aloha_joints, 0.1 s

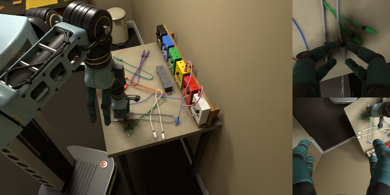R joints 123 21 -92 92 121 -98 -18, 411 -31 445, 0 0 -100, 0 100 0, 112, tips 19 -66 131, 19 66 131, -19 66 131, -19 -66 131. L joints 3 36 -34 124 30 -102 143, 337 176 60, 4 1 -100, 13 -99 0, 18, tips 19 17 131, 19 -17 131, -19 -17 131, -19 16 131. Torso joints 757. Base. Camera 604 -349 888, -17 60 -78, 97 23 -4
[0.060, 0.624, -0.601, 2.170, 0.520, -1.772, 2.503, 0.16, 0.019, 0.017, 0.131, 0.019, -0.017, 0.131, -0.019, -0.017, 0.131, -0.019, 0.016, 0.131, 2.143, 0.370, -1.614, 1.604, 2.112, -1.715, -0.309, 1.00, 0.019, -0.066, 0.131, 0.019, 0.066, 0.131, -0.019, 0.066, 0.131, -0.019, -0.066, 0.131, 0.757, 0.000, 0.000, 0.000]

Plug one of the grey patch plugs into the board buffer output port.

[0.035, 0.593, -0.593, 2.133, 0.471, -1.744, 2.587, 0.16, 0.019, 0.017, 0.131, 0.019, -0.017, 0.131, -0.019, -0.017, 0.131, -0.019, 0.017, 0.131, 2.143, 0.370, -1.614, 1.604, 2.112, -1.715, -0.309, 1.00, 0.019, -0.066, 0.131, 0.019, 0.066, 0.131, -0.019, 0.066, 0.131, -0.019, -0.066, 0.131, 0.757, 0.000, 0.000, 0.000]
